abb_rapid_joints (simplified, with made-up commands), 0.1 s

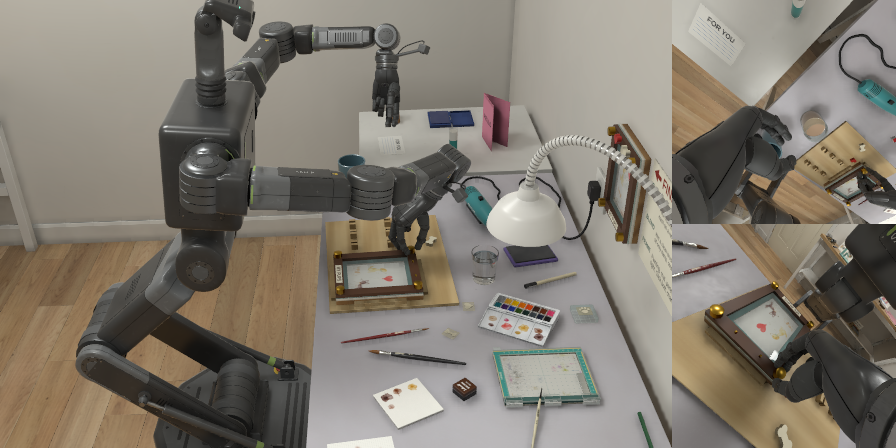R joints 88 -2 -99 53 112 -107 -141, 454 -6 53, 0 0 -100, -96 -29 0, 16, tips 15 29 125, 25 59 126, 6 61 125, -10 40 66, -21 40 59. L joints 116 79 -109 87 119 -90 92, 421 401 202, -9 -88 -47, -5 -46 88, 23, tips 15 -27 124, 24 -66 125, 6 -66 125, -10 -40 66, -21 -39 59. Torso joints 232. Base. Camera 381 -1607 1117, -5 85 -53, 100 3 -5
T_ROB_R: MoveAbsJ [87.9,-1.5,-99.2,52.7,112.1,-107.4,-141.0], v10, fine, tool0;
T_ROB_R: g_MoveTo 15.6;
T_ROB_R: Set_thumb [14.8,29.3,124.6];
T_ROB_R: Set_index [24.6,58.9,125.9];
T_ROB_R: Set_middle [6.5,61.1,125.1];
T_ROB_R: Set_ring [-9.9,40.5,66.0];
T_ROB_R: Set_little [-21.2,39.5,59.3];
T_ROB_L: MoveAbsJ [116.0,79.3,-109.0,87.2,118.6,-90.4,91.6], v10, fine, tool0;
T_ROB_L: g_MoveTo 23.4;
T_ROB_L: Set_thumb [15.1,-27.5,124.2];
T_ROB_L: Set_index [23.6,-65.9,125.5];
T_ROB_L: Set_middle [6.2,-65.9,125.4];
T_ROB_L: Set_ring [-9.7,-40.0,65.8];
T_ROB_L: Set_little [-21.1,-39.4,59.2];
Set_torso [232.0];
Set_base [0.0,0.0,0.0];

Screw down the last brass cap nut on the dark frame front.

T_ROB_R: MoveAbsJ [87.2,0.2,-97.5,53.0,113.7,-105.5,-134.7], v80, fine, tool0;
T_ROB_R: g_MoveTo 0.0;
T_ROB_R: Set_thumb [15.8,40.5,122.1];
T_ROB_R: Set_index [22.9,55.0,124.3];
T_ROB_R: Set_middle [6.0,53.8,123.6];
T_ROB_R: Set_ring [-9.9,40.4,63.5];
T_ROB_R: Set_little [-21.2,39.5,57.3];
T_ROB_L: g_MoveTo 23.5;
T_ROB_L: Set_thumb [15.3,-27.1,124.2];
T_ROB_L: Set_middle [6.2,-66.0,125.5];
T_ROB_L: Set_little [-21.7,-39.5,58.6];
Set_base [0.1,0.0,0.0];
